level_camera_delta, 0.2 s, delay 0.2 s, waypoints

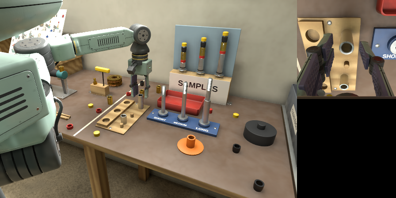R -37 395 806, -1 100 0, 90 1 -43, 42. Base. Camera 1236, 0 47 88, 100 1 0

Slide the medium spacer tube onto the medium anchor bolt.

R500508500500500499460 B500499500
